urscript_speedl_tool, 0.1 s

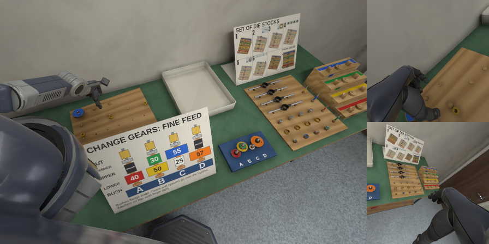R 527 287 134, 0 100 0, 40 0 92, 96, tips 15 -12 123, 21 106 124, 4 106 125, -13 107 122, -28 104 102. L -389 631 558, 1 100 0, 22 -1 -98, 45, tips 15 -6 125, 15 -87 126, 6 -44 74, -10 -40 66, -21 -39 60. Base. Head 24 56. Camera 738, 0 83 56, 100 0 0

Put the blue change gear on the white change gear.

speedl(in_tool([0.000, 0.000, 0.000, 0.00, 0.00, 0.00]), a=5) # right
rq_move(0) # right
set_thumb([0.000, 0.000, 0.000]) # right
set_index([0.000, 0.000, 0.000]) # right
set_middle([0.000, 0.000, 0.000]) # right
set_ring([0.000, 0.000, 0.000]) # right
set_little([0.000, 0.000, 0.000]) # right
speedl(in_tool([-0.221, -0.025, 0.063, -0.02, 0.01, -0.31]), a=5) # left
rq_move(137) # left
set_thumb([0.000, 0.000, 0.000]) # left
set_index([0.000, 0.000, 0.000]) # left
set_middle([0.000, 0.000, 0.000]) # left
set_ring([0.000, 0.000, 0.000]) # left
set_little([0.000, 0.000, 0.000]) # left
set_base([0.000, 0.000, 0.00])
set_head([0.00, 0.00])
